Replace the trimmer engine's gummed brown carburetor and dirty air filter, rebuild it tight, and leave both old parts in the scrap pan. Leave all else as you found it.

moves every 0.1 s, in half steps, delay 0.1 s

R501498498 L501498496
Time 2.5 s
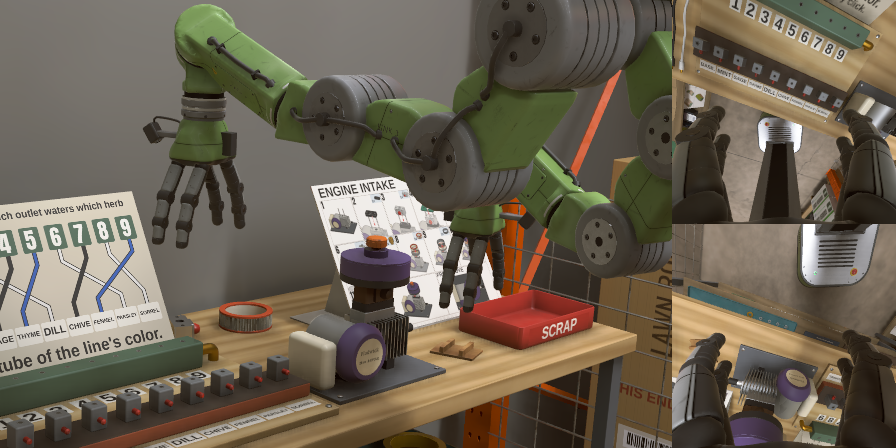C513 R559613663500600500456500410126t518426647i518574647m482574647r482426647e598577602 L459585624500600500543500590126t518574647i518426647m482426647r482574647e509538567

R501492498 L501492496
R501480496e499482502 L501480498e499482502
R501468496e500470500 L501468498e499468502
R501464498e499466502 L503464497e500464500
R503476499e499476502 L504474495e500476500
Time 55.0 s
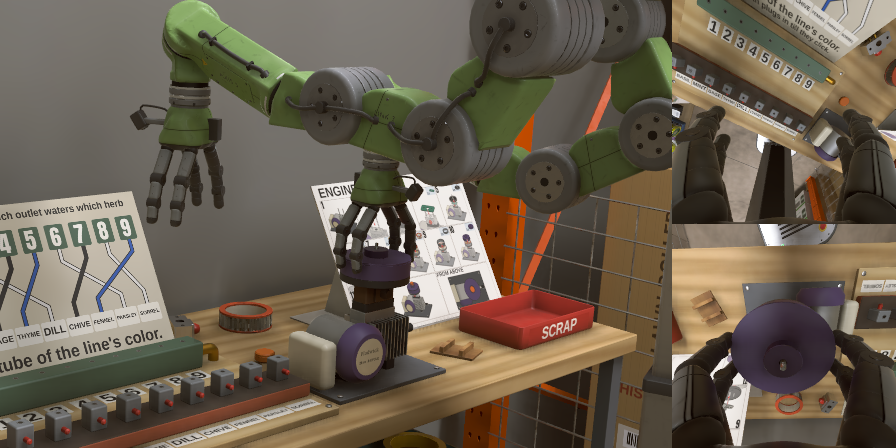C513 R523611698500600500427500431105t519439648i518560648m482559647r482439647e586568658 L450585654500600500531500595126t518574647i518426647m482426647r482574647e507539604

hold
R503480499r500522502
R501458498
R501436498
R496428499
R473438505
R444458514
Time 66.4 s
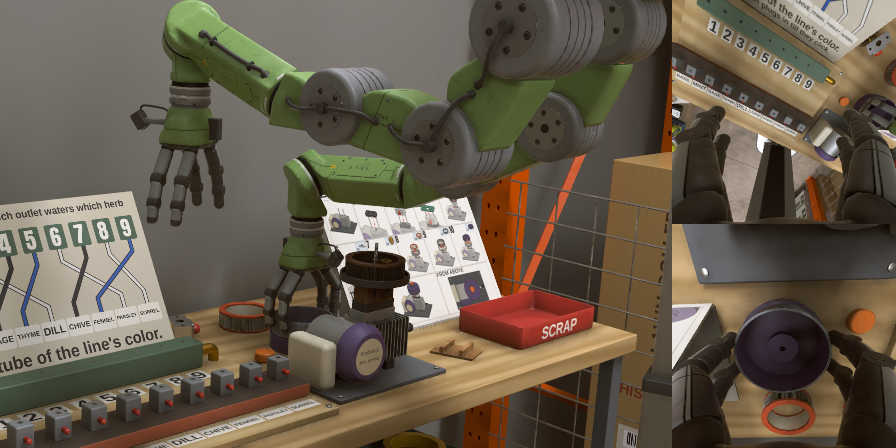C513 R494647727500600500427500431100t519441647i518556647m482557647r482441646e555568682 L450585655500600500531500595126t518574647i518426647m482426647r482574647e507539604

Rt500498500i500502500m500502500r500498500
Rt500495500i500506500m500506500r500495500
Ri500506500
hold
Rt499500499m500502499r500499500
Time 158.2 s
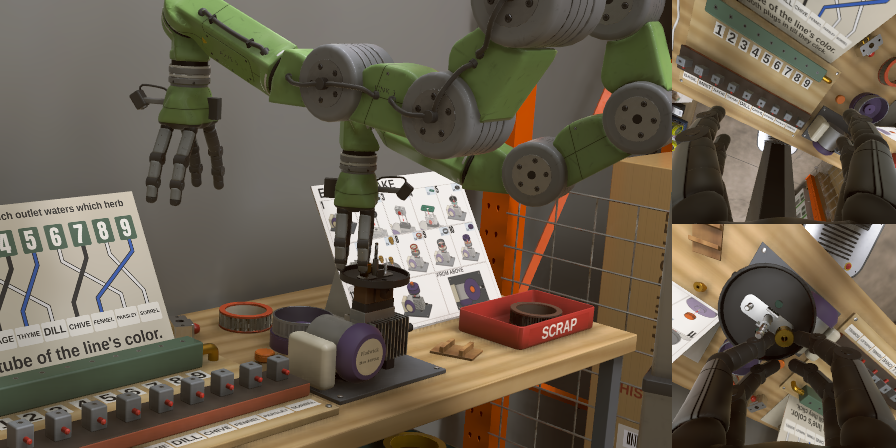C513 R514612695500600500489500401017t518484647i518517647m482512646r482489646e581566659 L450577655500600500531500595126t518574647i518426647m482426647r482574647e507532604

R509498480500380500500t500513495m500488494r500512494
R513498481500374500500t500513495i500481492r500512495
R516498485500372500500
R519498488500372500500t500510496i500486494m500492496r500509496
R520498492500372500500t500503499i500495499m500497499r500503499
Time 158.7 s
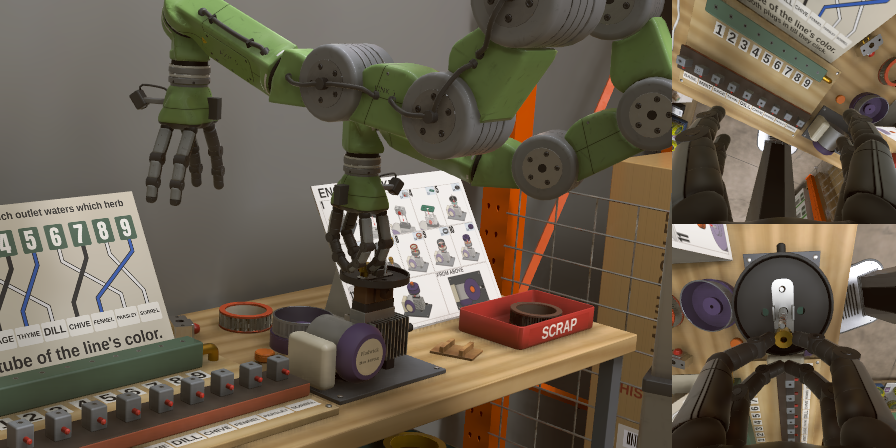C513 R516612690500600500582500443014t518485646i518515646m482506643r482495644e585561656 L450577654500600500531500595126t518574647i518426647m482426647r482574647e507532604

R520498497500382500500t500499500i500501500m500501500r500499500
R513498498500424500500t500499500i500501500m500501500r500498500
R506500500500468500500t500498500i500502500m500501500r500498500
Rt500498500i500502500m500502500r500498500
Rr500498500
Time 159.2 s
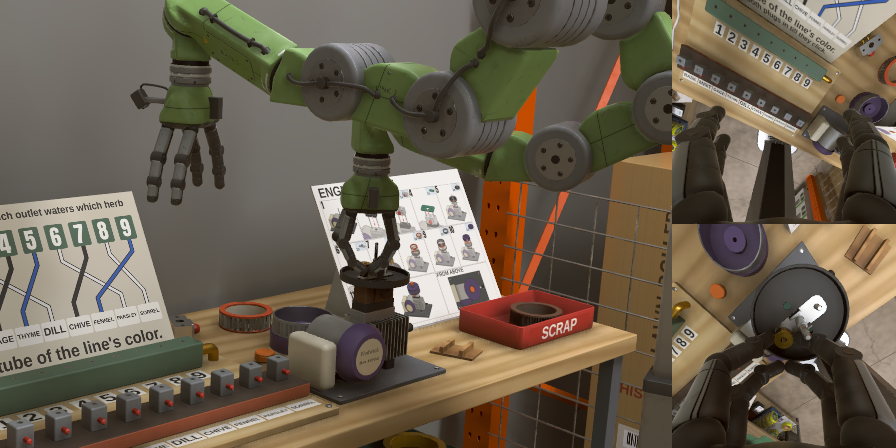C513 R519612689500600500600500508019t518483647i518518647m482508644r482492644e588559655 L450577654500600500531500595126t518574647i518426647m482426647r482574647e507532604

Ri500502500
Rt500501500
hold
R501498498500518500500i500502500
R492498499500564500500
R485498501500604500500i500502500
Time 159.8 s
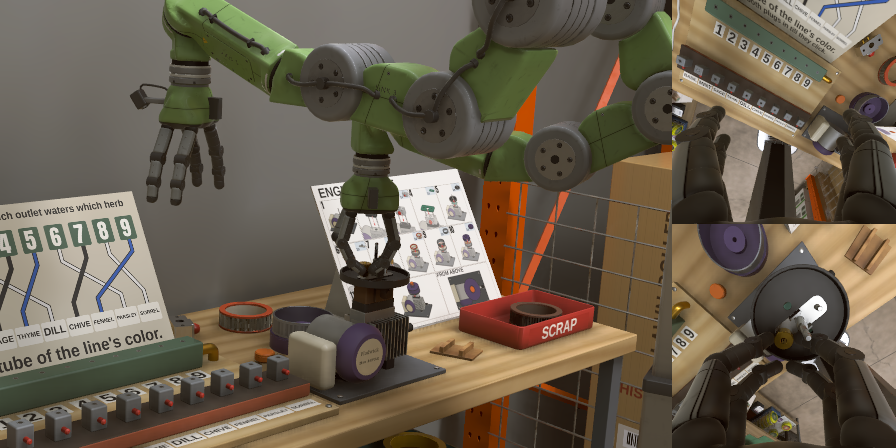C513 R519612689500600500600500504021t518482647i518519646m482509644r482491644e587559655 L450577654500600500531500595126t518574647i518426647m482426647r482574647e507532604

R483498505500622500500i500501500e480512510
R486498510502626501500t500499500i500499500m500506501r500494501
R489498513502626501500m500507502r500493502
R493498514500626500500t500504500i500497500m500502502r500498502
R496498516500626500500t500505500i500496501m500499502
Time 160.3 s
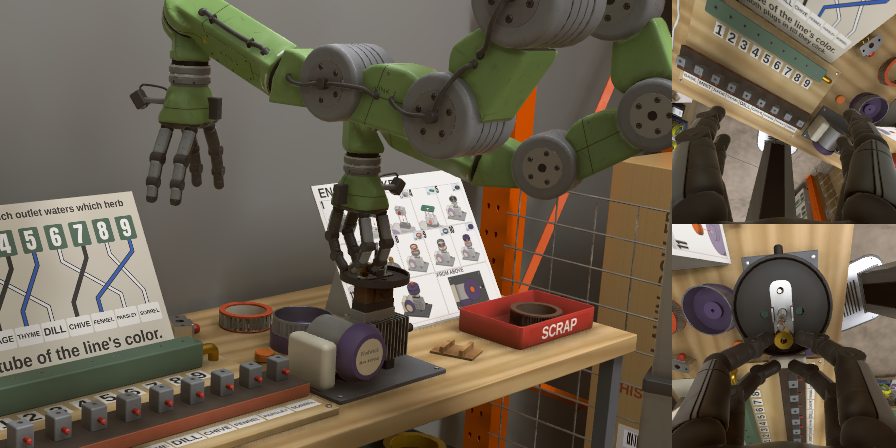C513 R515612692500600500556500417022t518481647i518520646m482513645r482487645e583563657 L450577654500600500531500595126t518574647i518426647m482426647r482574647e507532604

R499498515500608500500t500505500
R500498506500562500500t500502499i500499500m500499500r500501500
R501500496500502500500t500506497i500491496m500493497r500508497
R502500488500438500500t500511495i500484493m500486494r500514494
R505498480500394500500i500486495m500488495r500512495
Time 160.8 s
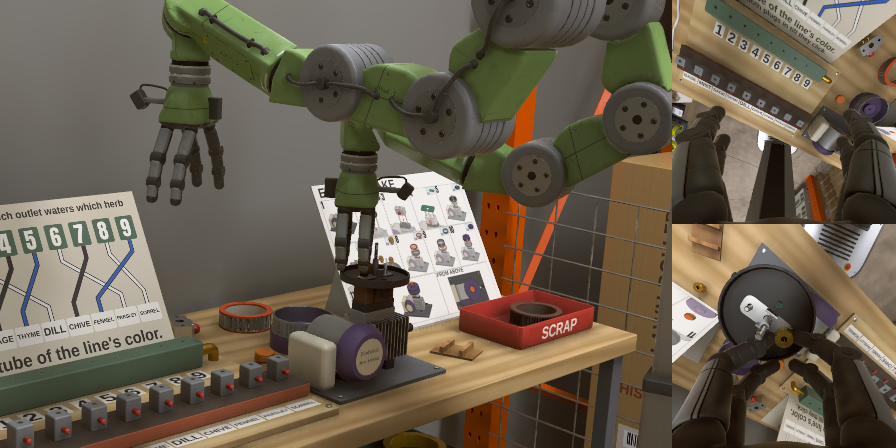C513 R514612694500600500491500400017t518484647i518517647m482512646r482489646e581566659 L450577655500600500531500595126t518574647i518426647m482426647r482574647e507532604

R509498480500376500500t500511496i500485494m500491496r500509496
R513498481500374500500t500512495i500484493m500491495r500510495
R516498485500374500500t500513495i500483493m500490495
R519498488499374502500t500508497i500489496m500494497r500506497e518476492
R520498492499374502500t500501500i500498500m500499500r500501500
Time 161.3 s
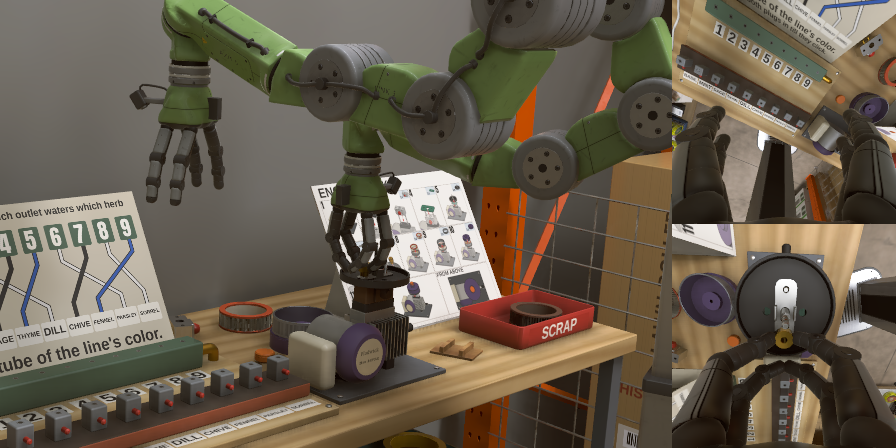C513 R516612690500600500580500440015t518485646i518516646m482506643r482494643e584562657 L450577654500600500531500595126t518574647i518426647m482426647r482574647e507532604

R518498496500394500500t500499500i500501500m500501500r500499500
R511498498500438500500t500498500i500502500m500502500r500498500
R503498499500498500500i500502500m500502500r500498500
R491498501500562500500t500498499i500503500m500503500r500497500
R484498503500606500500t500498499i500502500
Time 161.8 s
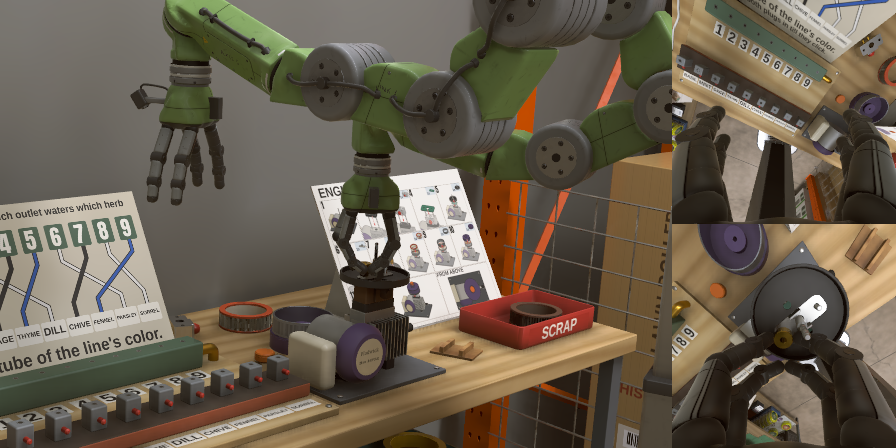C513 R519612689500600500600500499020t518482647i518518646m482509644r482492644e587559656 L450577654500600500531500595126t518574647i518426647m482426647r482574647e507532604

R483500505500624500500i500500499m500504501r500495501
R487500508500626500500i500499500m500507502r500493502
R490498511501624498500m500507502r500492502
R493496514500626500500t500503501i500497501m500500502r500500502
R496498516502626501500i500496500
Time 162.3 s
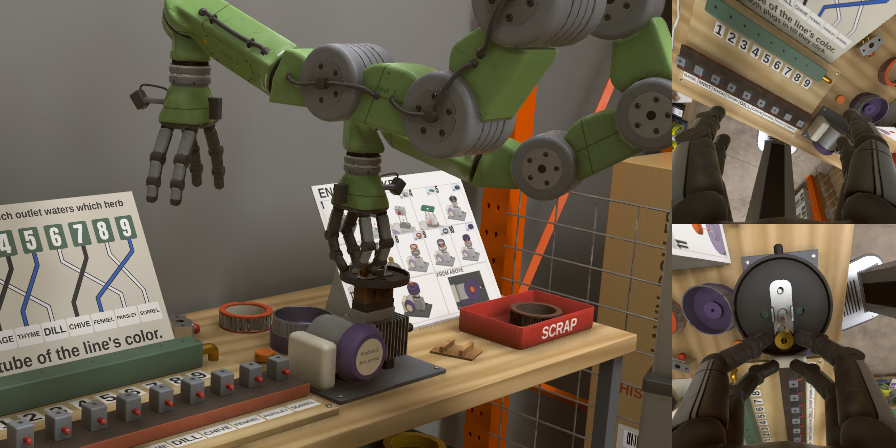C513 R515612692500600500546500411023t518480646i518519646m482516646r482484646e582564658 L450577654500600500531500595126t518574647i518426647m482426647r482574647e507532604

R499500515500608500500t500504501i500495500
R499498508500562500500t500505500i500500499
R503500499500502500500t500505498i500493498m500494498r500506498
R505500487500438500500t501509495i500485494m500487494r500513494
R507498481500394500500t500512494i500479491m500482491r500518491e507478492
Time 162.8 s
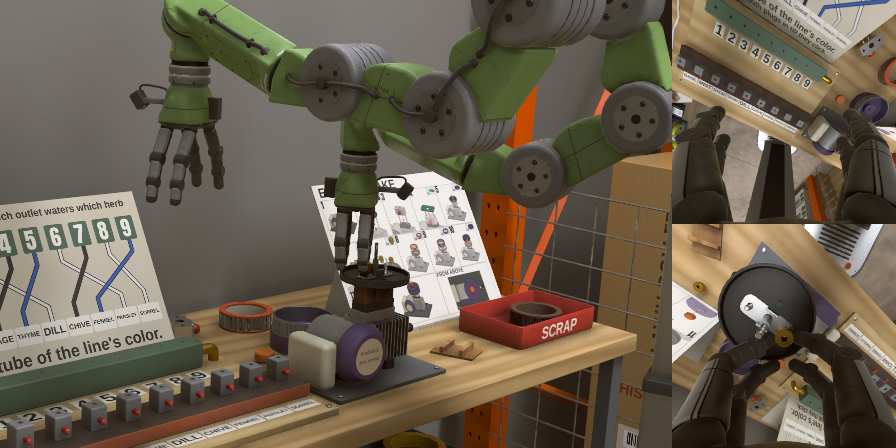C513 R514612694500600500491500400017t518485647i518517647m482512646r482488646e581566659 L450577655500600500531500595126t518574647i518426647m482426647r482574647e507532604

R509498480500376500500t500511495i500482492m500488494r500511494
R513498481500374500500t500512495i500481492m500489495r500511495
R516498485500372500500
R519498490500374500500t500507497i500489496m500493497r500506497
R520498492500374500500t500501500i500498500m500499500r500501500
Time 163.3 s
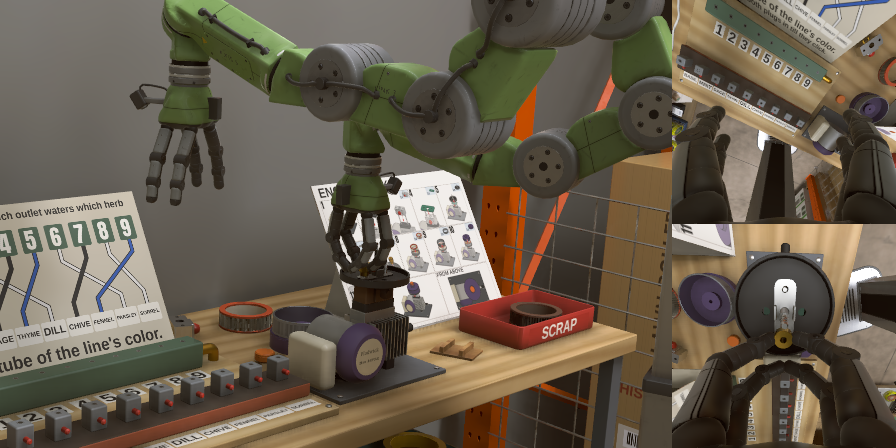C513 R516612690500600500580500440014t518485646i518515646m482506643r482494643e585561657 L450577654500600500531500595126t518574647i518426647m482426647r482574647e507532604

R518498496502392501500t500499500i500501500m500501500r500499500
R511498500500438500500t500499500i500502500m500502500r500499500
R502498501500498500500t500498499i500502499m500502499r500498499
R491498501500562500500i500502500m500502500r500498500
R485498501500604500500t500498500i500502500m500502500r500498500
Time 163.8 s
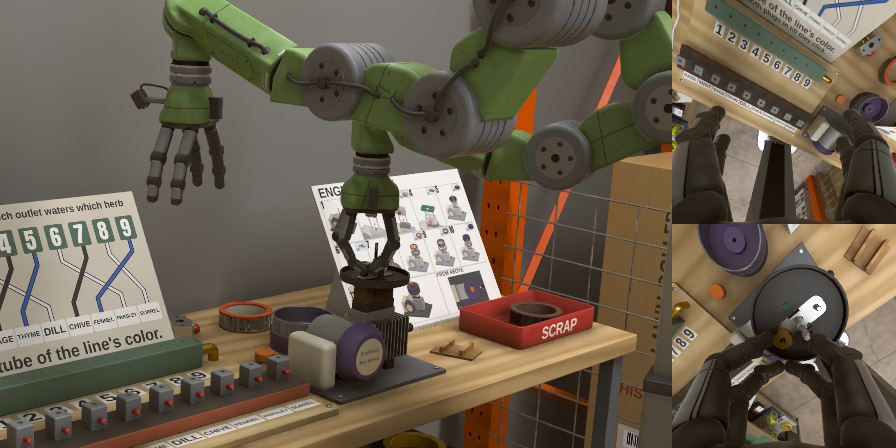C513 R519612690500600500600500498020t518482646i518518646m482508643r482492643e587559656 L450577654500600500531500595126t518574647i518426647m482426647r482574647e507532604

R483498505500622500500t500499500i500501500m500507501r500494501
R487498508500626500500t500500501m500508502r500492502
R490498511500626500500m500508502r500492502
R491498514502626501500t500503500i500497500m500500502r500500502
R495498515502626501500t500505500i500496500r500502501e486512510
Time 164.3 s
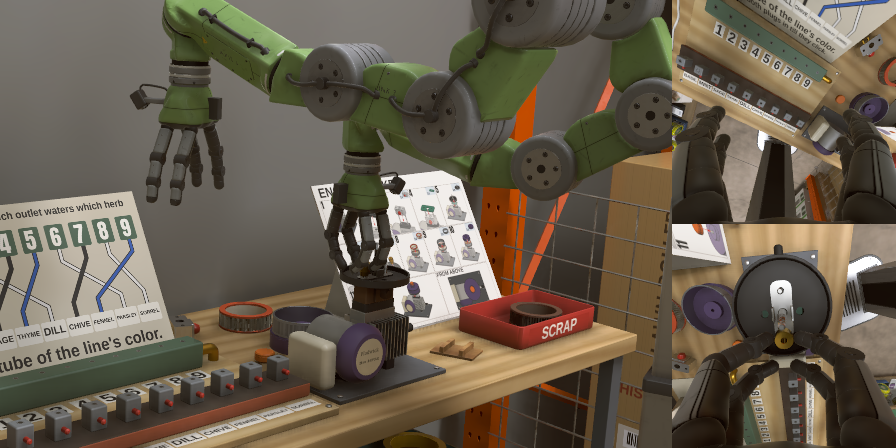C513 R515612691500600500556499417022t518481646i518519646m482516645r482485645e583563658 L450577654500600500531500595126t518574647i518426647m482426647r482574647e507532604

R499498515500608500500t500505500r500503501
R501498509500562500500t500501499i500498499m500498499r500501499
R503500499500502500500t500506497i500490496m500492496r500508496
R502498488500438500500t500510495i500483493m500485493r500515493
R505498480500396500500t500512495i500481492m500485493r500516493
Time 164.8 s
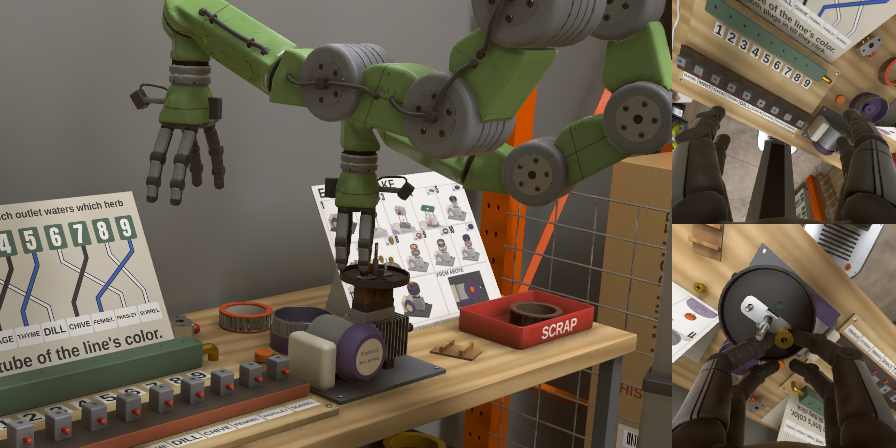C513 R514612694500600500491500400017t518484646i518517646m482512645r482488645e581565659 L450577655500600500531500595126t518574647i518426647m482426647r482574647e507532604

R509498480500376500500t500512495i500481492m500489495
R513498481500374500500t500513495r500510496
R514498484500374500500
R517498489500374500500t500508497i500489496m500494498r500506498
R520498492499374502500t500501499i500498499m500499499r500501499
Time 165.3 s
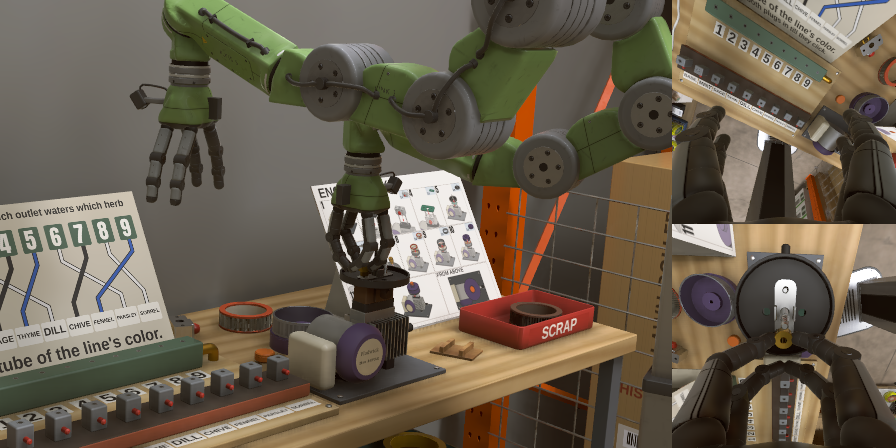C513 R516612690500600500580500440014t518485646i518515646m482506643r482495643e584562657 L450577654500600500531500595126t518574647i518426647m482426647r482574647e507532604

R518498496500392500500t500499500i500501500m500501500r500499500
R511498498500438500500t500498500i500501500m500501500r500498500
R501498498500498500500t500498500i500502500m500502500r500498500
R492500499500562500500
R487500502500604500500e482510508
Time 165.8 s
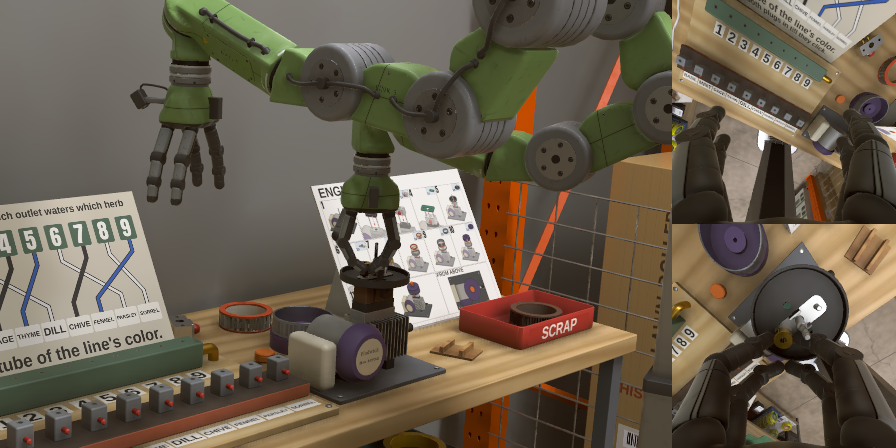C513 R519612689500600500600500504020t518482646i518518646m482508643r482492643e588559655 L450577654500600500531500595126t518574647i518426647m482426647r482574647e507532604

R483498505500622500500m500505501r500495501
R487498508500626500500m500507502r500492502
R489498513500628500500m500508502r500492502
R493498514500626500500t500503501i500497501m500501503r500499503
R495498515500626500500m500499502r500501502
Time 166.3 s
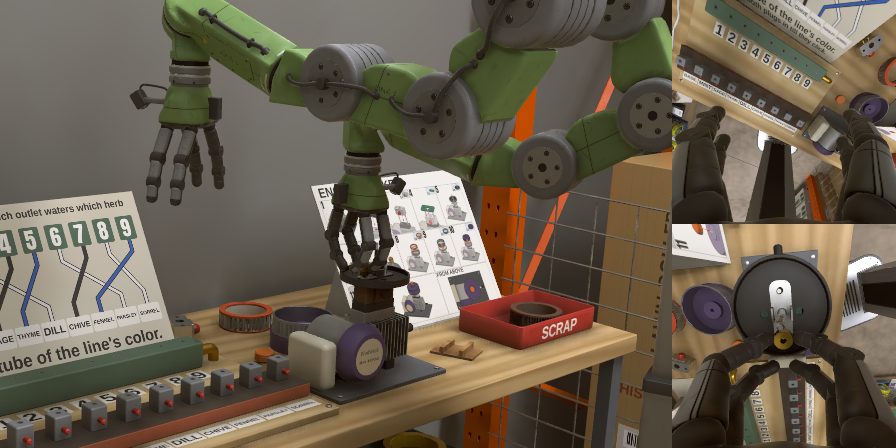C513 R515612692500600500546500411021t518482646i518518646m482516645r482485645e582564658 L450577654500600500531500595126t518574647i518426647m482426647r482574647e507532604

R497498514500608500500t500504500i500496500
R501498509500562500500t500503499m500498499r500502499
R503498499500502500500t500507497i500489496m500491496r500509496
R502498488502438501500t500512495i500482492m500485493r500515493
R505498480502394501500t500513495i500480491m500485493r500515493
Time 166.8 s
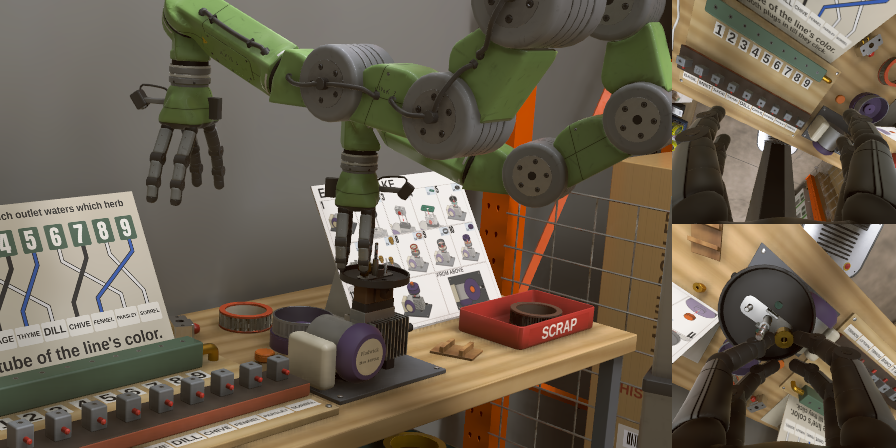C513 R514612694500600499491499400016t518484647i518517647m482512645r482488645e581566659 L450577655500600500531500595126t518574647i518426647m482426647r482574647e507532604

R509498480500376500500t500514495i500479491m500488495r500512495
R513498481500374500500t500514494
R516498485500374500500e514476490
R517498487500374500500t500508496i500488495m500494497r500506497e516474491
R520498492500374500500t500501499i500498499m500499499r500501499
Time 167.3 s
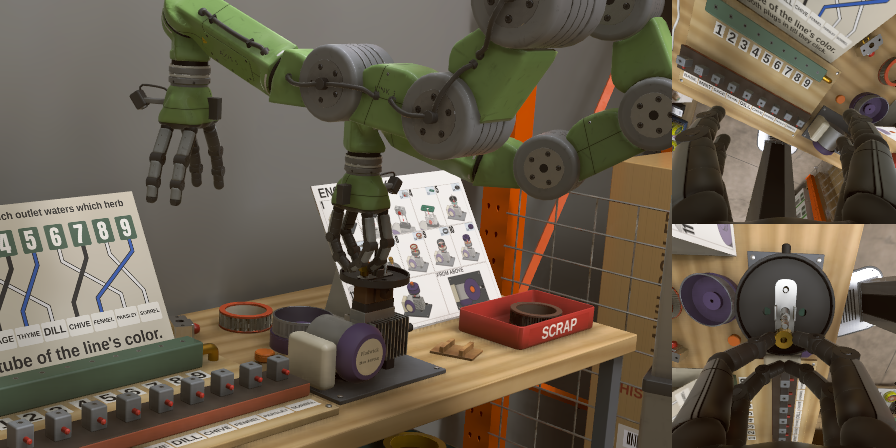C513 R516612690500600500586500450014t518485646i518515646m482506643r482494643e586560656 L450577654500600500531500595126t518574647i518426647m482426647r482574647e507532604

R518498496500394500500t500499500i500501500m500501500r500499500
R511498498500438500500t500499500i500501500m500501500r500499500
Rt500499500i500502500m500502500r500498500
Rt500498500i500502500m500502500r500498500
Rt500498500i500503500m500503500r500497500
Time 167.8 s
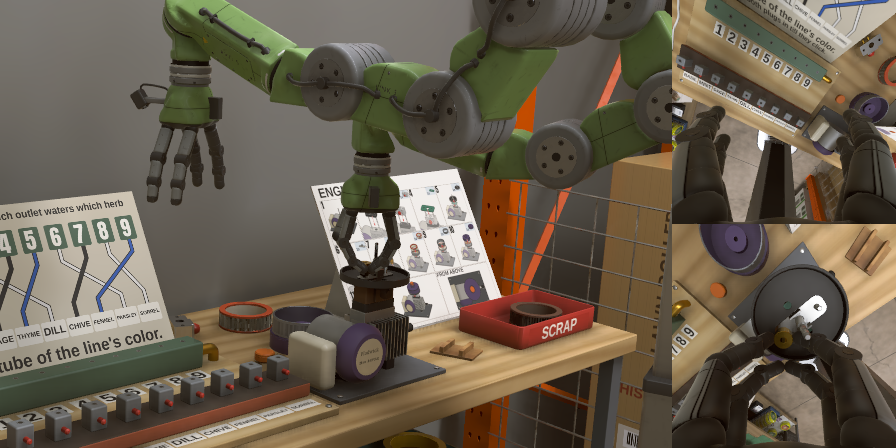C513 R519612689500600500600500508020t518482647i518518647m482508643r482492643e588558655 L450577654500600500531500595126t518574647i518426647m482426647r482574647e507532604

Ri500502500m500502500
Ri500501500m500506502r500494502
Ri500499500m500507502r500493502
R498498499500532500500i500499500m500507502r500493502
R489498500500578500500m500505502r500495502
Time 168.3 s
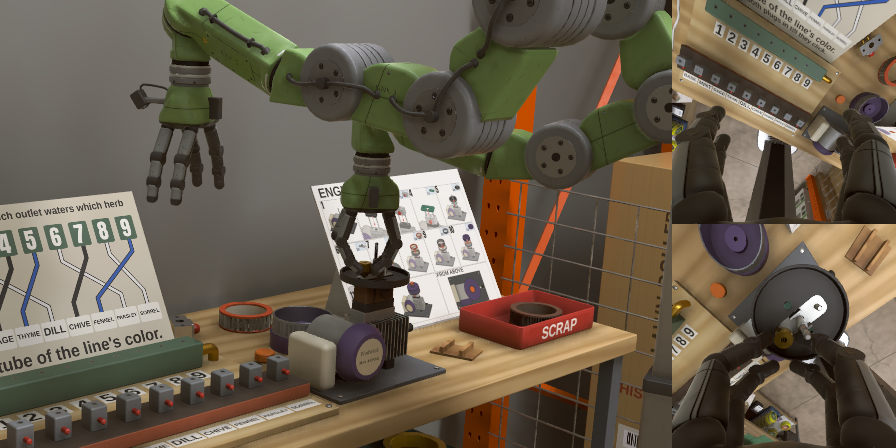C513 R519612689500600500600500506023t518481647i518520647m482515645r482485645e588558655 L450577654500600500531500595126t518574647i518426647m482426647r482574647e507532604

R484498503500612500500m500503501
R483500507502624501500r500498501
R486500510500626500500m500501500
R489498513500626500500t500501500r500501500
R495498515500626500500t500505500i500495500m500496500r500505500
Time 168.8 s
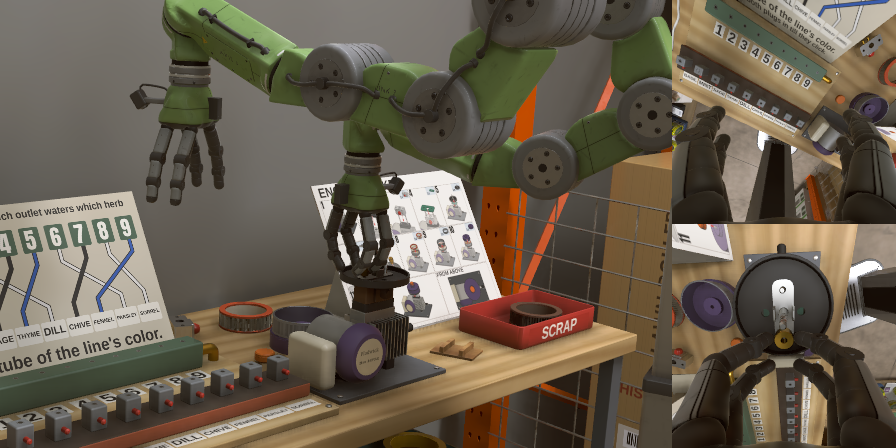C513 R515612691500600500559500420023t518481647i518519647m482519646r482481647e584563657 L450577654500600500531500595126t518574647i518426647m482426647r482574647e507532604

R498498516500626500500
R500498513500594500500t500505500i500495500m500496500r500505500
R501498504500546500500t500502499i500498499m500499500r500502499
R502498494500482500500t500506497i500490496m500493497r500508496
R503498486500422500500t500511495i500483493m500486494r500515494
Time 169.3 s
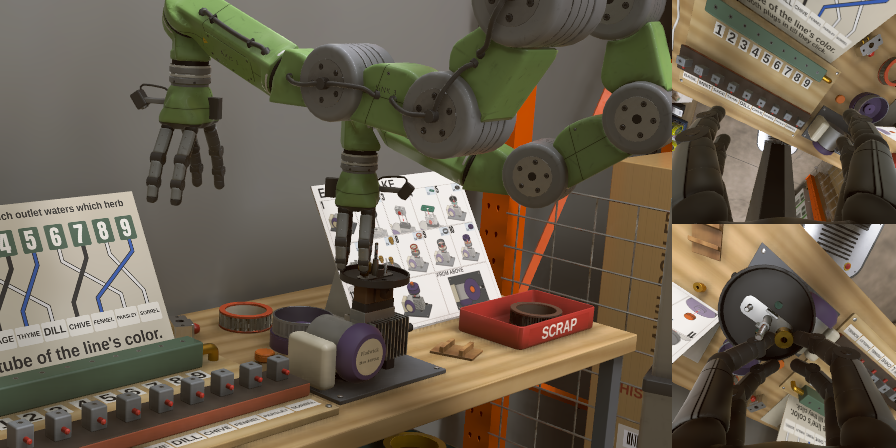C513 R514612694500600500494500400016t518484647i518516647m482514646r482488645e581566659 L450577655500600500531500595126t518574647i518426647m482426647r482574647e507532604

R505498480500386500500t500514494i500479491m500483492r500517492
R509498480502376501500i500480491e512476490
R512498483502374501500t500514494i500479491r500510495
R516498485500374500500t500513495i500481492m500490496r500509496
R519498490500374500500t500507498i500490497m500495498r500505498
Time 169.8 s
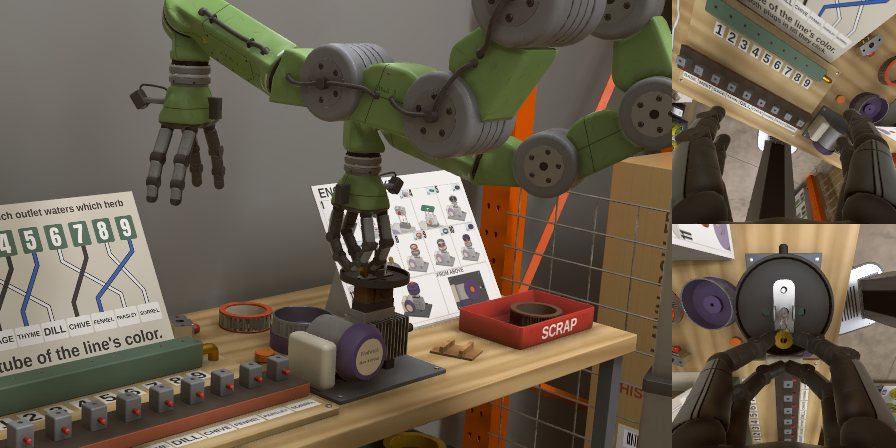C513 R516612690500600500584500446014t518485646i518515646m482507643r482496643e585561656 L450577654500600500531500595126t518574647i518426647m482426647r482574647e507532604

R519498494500374500500t500500499i500501500m500501500r500500501
R516498497500406500500t500499500i500501500r500499500
R509498499500454500500t500498500i500501500m500502500r500498500
R498498499500518500500t500498500i500501500m500502500
R489498500500578500500t500498500i500502500m500502500r500497500
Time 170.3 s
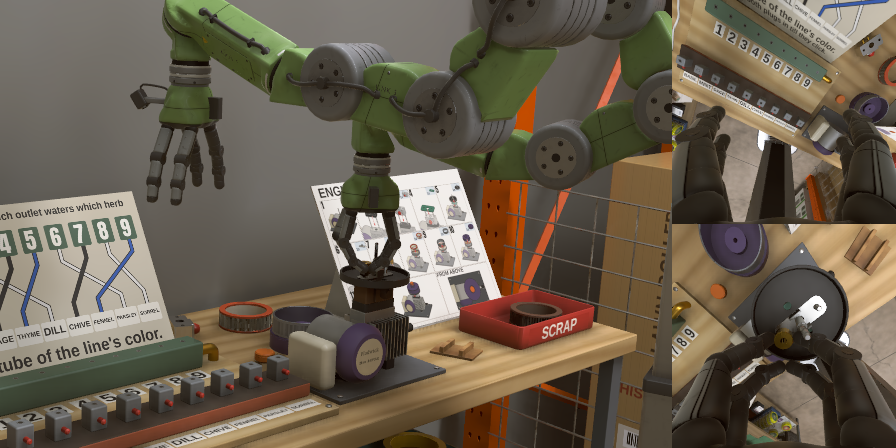C513 R519612690500600500600500506019t518483647i518518647m482509643r482494643e588558655 L450577654500600500531500595126t518574647i518426647m482426647r482574647e507532604

R485498501500614500500m500502500
R483498505500624500500m500503501r500494501
R486498510500626500500m500506502r500492502
R489498513500626500500t500501500i500499500m500506503r500494503
R495500515500626500500t500505500i500494500m500500503r500499503
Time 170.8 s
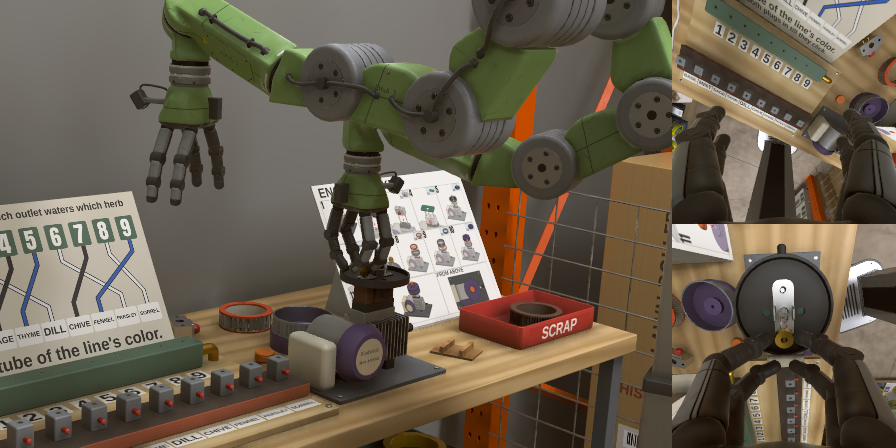C513 R515612691500600500559500419022t518481647i518519647m482514645r482487645e584563657 L450577654500600500531500595126t518574647i518426647m482426647r482574647e507532604

R498500516500626500500
R500498513500596500500t500502500i500497499m500496500
R501498504500546500500t500505498i500491496m500494497r500506497
R502498494500480500500t500510495i500485493m500488493r500513493e501490498
R503498486502422501500t500512495i500483493m500487494r500515493
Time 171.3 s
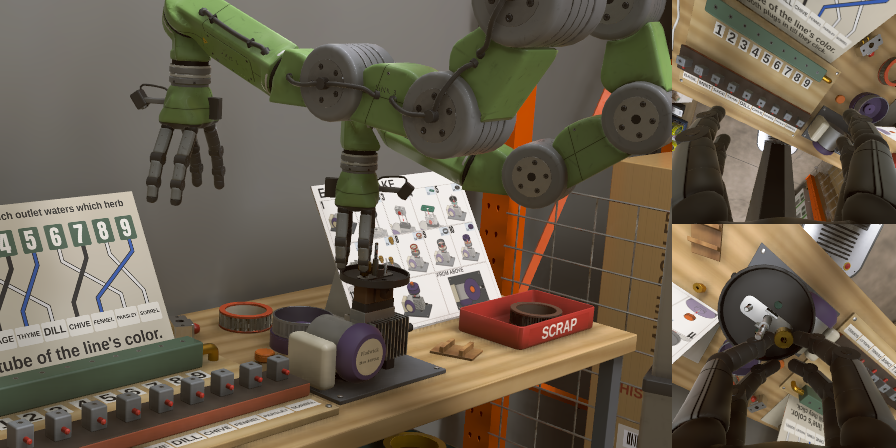C513 R514612694500600499494499400015t518485646i518516646m482508644r482492644e581566659 L450577655500600500531500595126t518574647i518426647m482426647r482574647e507532604

R507496481502386501500t500511495r500510495
R509496480500374500500t500512495i500482492m500491496r500509496
R512494483500374500500i500481492r500510496
R515492486500374500500
R519492490500374500500
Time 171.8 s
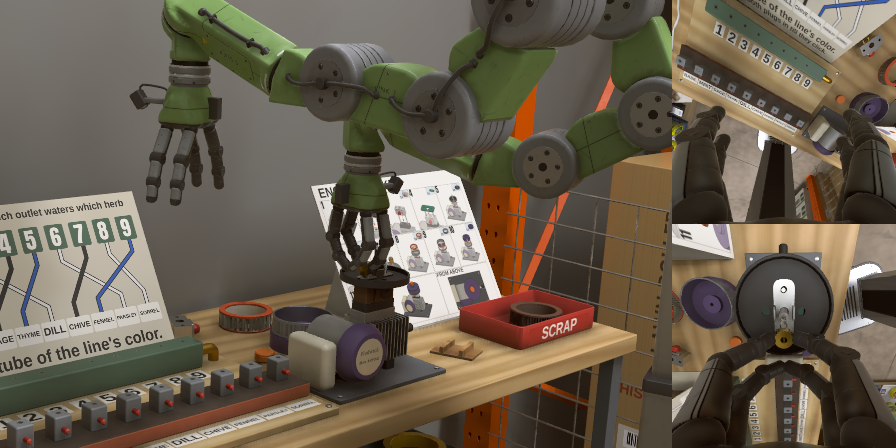C513 R516612690500600500577500437014t518485646i518515646m482506643r482495643e584562657 L450577654500600500531500595126t518574647i518426647m482426647r482574647e507532604

R520490492500376500500
R516490497502406501500
R510494497500452500500
hold
hold
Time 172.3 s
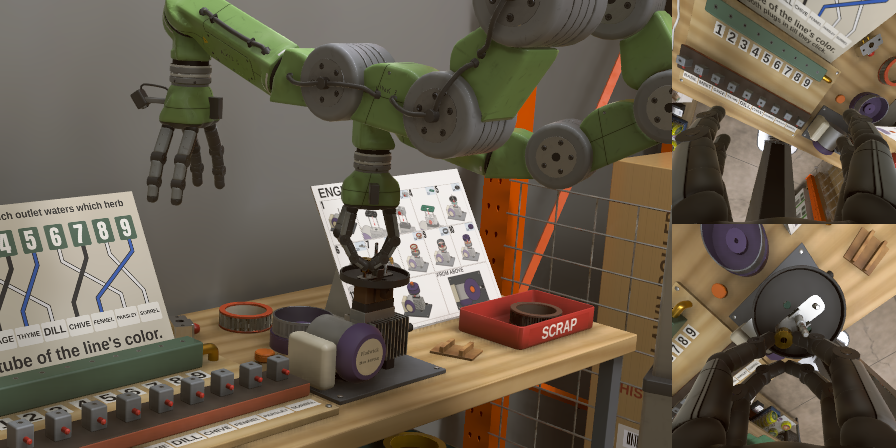C513 R519610689500600500600500508014t518485646i518515646m482506643r482495643e588558655 L450577654500600500531500595126t518574647i518426647m482426647r482574647e507532604

hold
hold
R503478497
R504454499502506501500
R506426506500522500500e489480507
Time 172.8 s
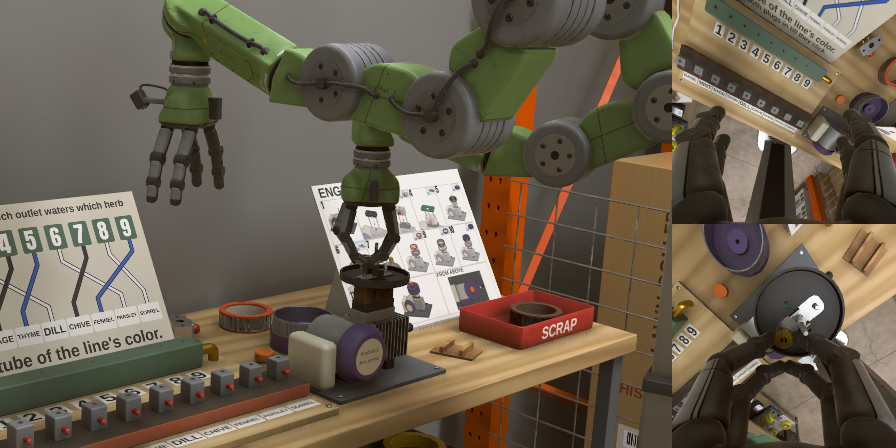C513 R519606690500600500600500506014t518485646i518515646m482506643r482495643e588556655 L450577655500600500531500595126t518574647i518426647m482426647r482574647e507532604

R515414518500542500500e485482514
R527432548500564500500e487490519
R543470575500580500500
R552508591499586497500
R554532594499588497500e498518525
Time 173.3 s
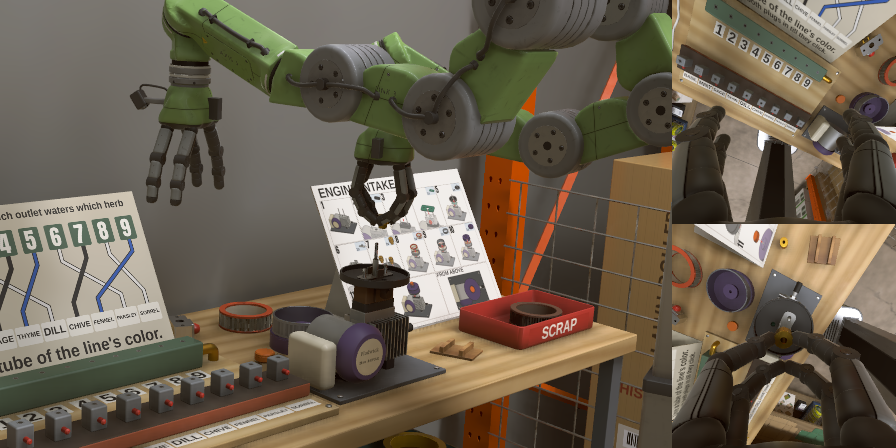C513 R525594701499600500591501459014t518485646i518515646m482506643r482495643e586555658 L450577654500600500531500595126t518574647i518426647m482426647r482574647e507532604

R552550591501588498500
R551560584503588499500
R548568581503588499500
R547574576502588501500
R544578573502588501500
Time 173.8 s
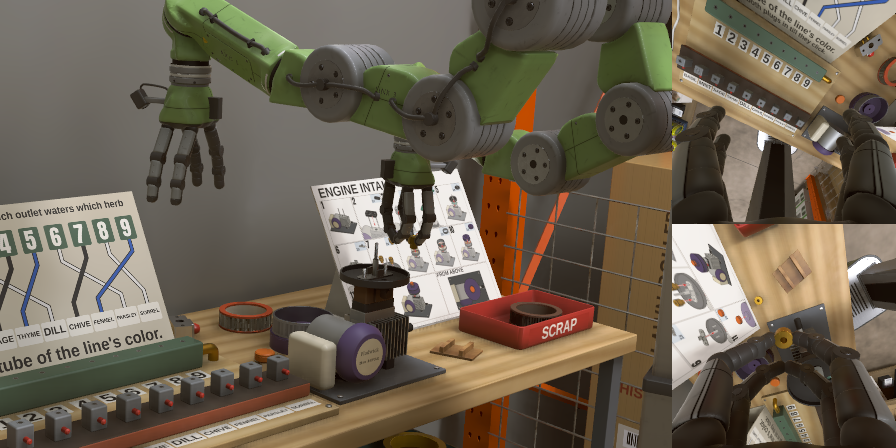C513 R538609724500600499536499407014t518485646i518515646m482506643r482495643e586563666 L450577655500600500531500595126t518574647i518426647m482426647r482574647e507532604

R543580571503588499500
R540586567503588499500
R537590564503588499500
R534592559502586501500
R534594555504580501500
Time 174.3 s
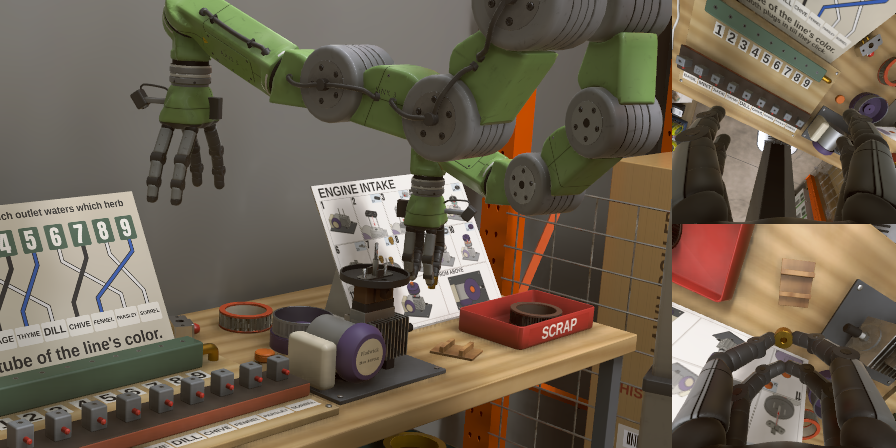C513 R548633743500600498454499411014t518485646i518515646m482506643r482495643e585574676 L450577655499600500531500595126t518574647i518426647m482426647r482574647e507532604

R530598547504562501500
R524594538504542499500
R515574524504522501500
R506548508504508501500t500510496i500486495m500493497r500507497
R501522498t500503499i500495499m500498499r500502499
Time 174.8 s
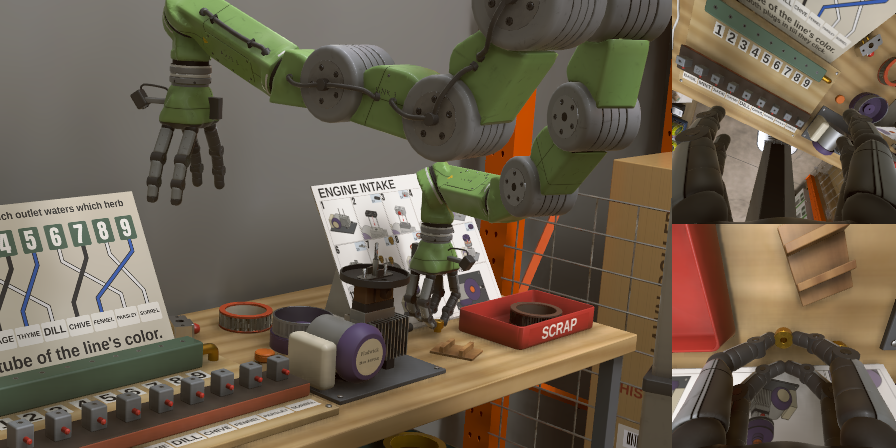C513 R554654752500600499427499431014t518485646i518515646m482506643r482495643e585575683 L450577655500600500531500595126t518574647i518426647m482426647r482574647e507532604

R499506496t500499500i500501500m500501500r500499500
Rt500499500i500501500m500501500r500499500
R501500496500500500500t500498500i500502500m500502500r500498500
Rt500498500i500502500m500502500r500498500
Rt500495500i500505500m500507501r500493501
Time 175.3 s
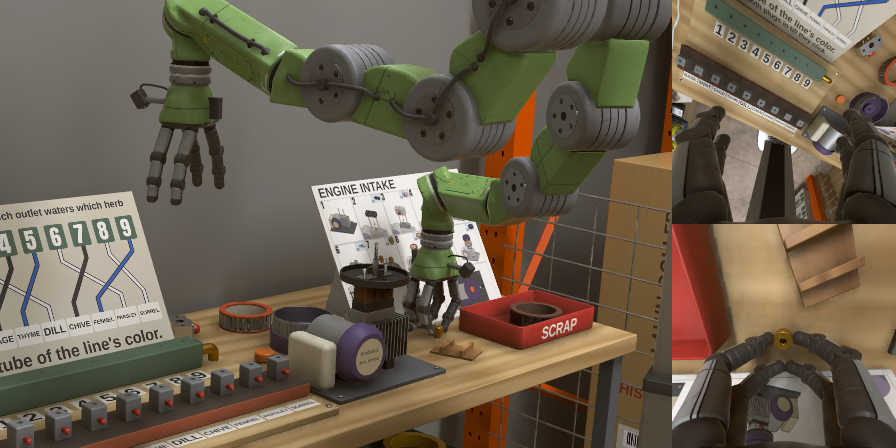C513 R553655752500600500427500431020t518482647i518518647m482509643r482492644e585576683 L450577655500600500531500595126t518574647i518426647m482426647r482574647e507532604

Rt500496500m500509502r500489502
Rt500498500i500503500m500509502r500489502
Rm500507502r500492502
hold
Rm500503501
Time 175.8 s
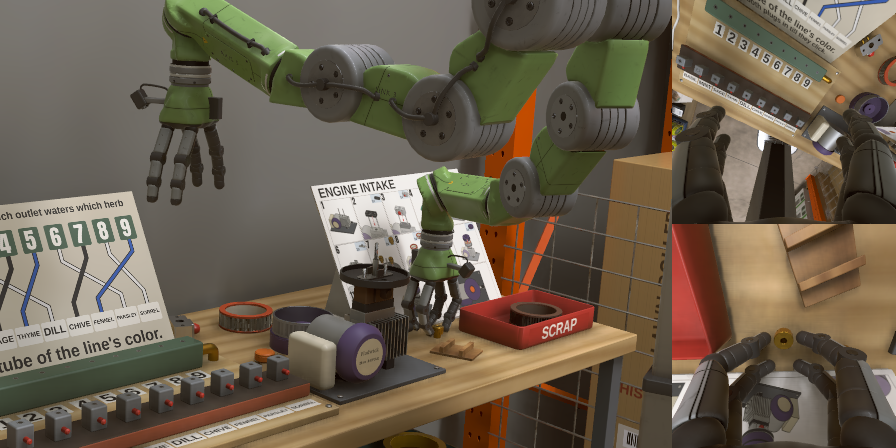C513 R553655752500600500427500431027t518478647i518522647m482519646r482481646e585576683 L450577655500600500531500595126t518574647i518426647m482426647r482574647e507532604

Rr500498500
Rr500499500
hold
R501494498
R501474498
R499448496t500497500i500503500m500503500r500497500
R497420490t500492500i500508500m500509500r500491500
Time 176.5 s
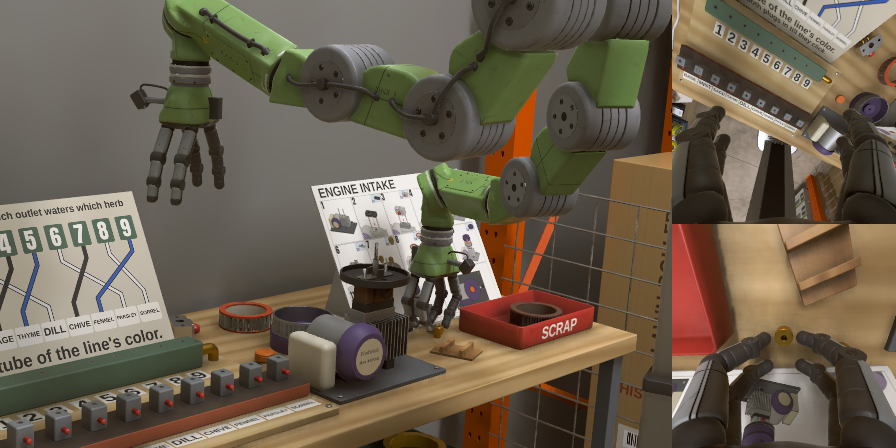C513 R553652752500600500427500431027t518478647i518522647m482521647r482479647e585576683 L450577655500600500531500595126t518574647i518426647m482426647r482574647e507532604

R495402485t500487500i500513500m500514500r500486500
R489394477t500484500i500517500m500517500r500483500
R484396469t500483500i500518500m500518500r500482500
R477400458t500482500i500519500m500519500r500482500
R473406450t500482500i500519500m500519500r500481500
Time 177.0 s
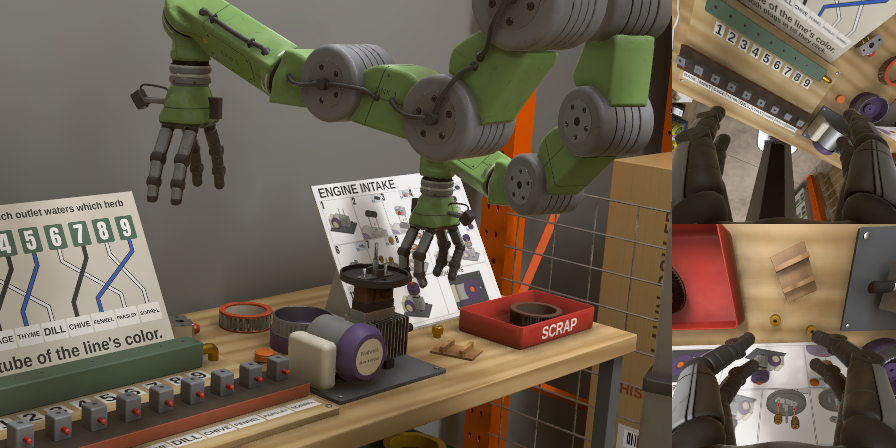C513 R551627747500600501427500431069t518457647i518542647m482542647r482458647e586574678 L450577655500600500531500595126t518574647i518426647m482426647r482574647e507532604

R468412442t500482500i500519500m500519500r500481500
R464418434t500483500i500518500m500518500r500481500
R460424426i500512499
R458432421e494456470
R453440417e498448465
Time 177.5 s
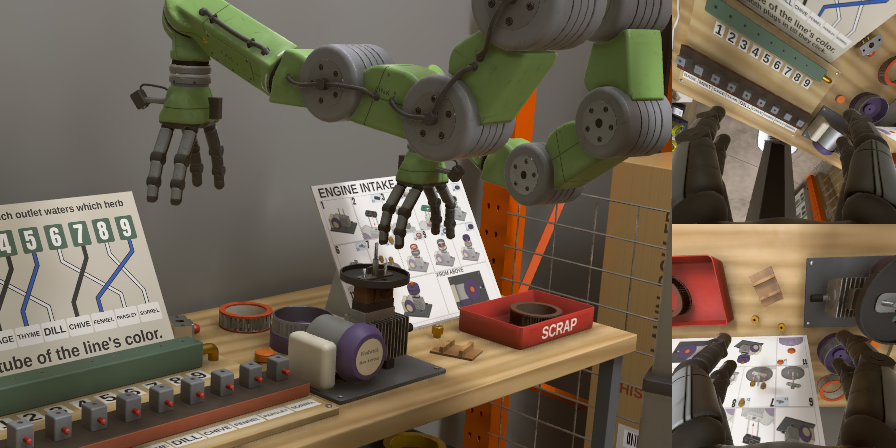C513 R542606732500600501427501431120t518432647i518568647m482568647r482431647e585568672 L450577655500600500531500595126t518574647i518426647m482426647r482574647e507532604

R453448413e500446464
R451462406e502456465
R449472405e501464467
R449492405e499484472
R453512413
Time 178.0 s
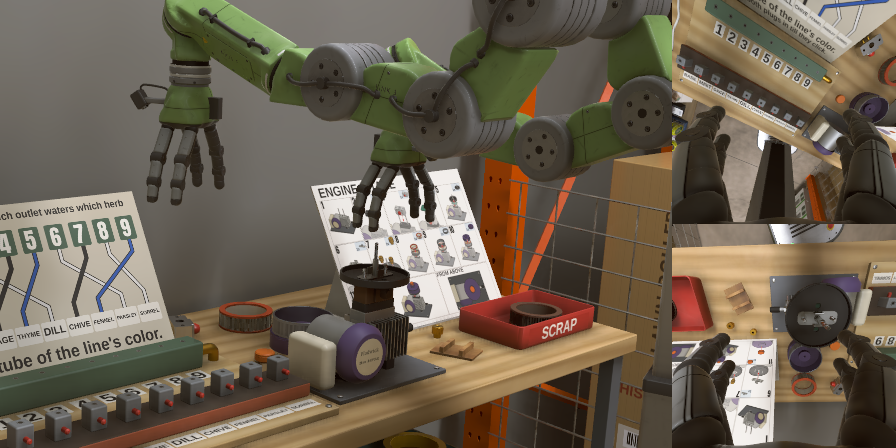C513 R528596707500600501427501431121t518431647i518569646m482569647r482430647e586556661 L450577654500600500531500595126t518574647i518426647m482426647r482574647e507532604

R466532435
R481540464
R495530485
R500512494
hold
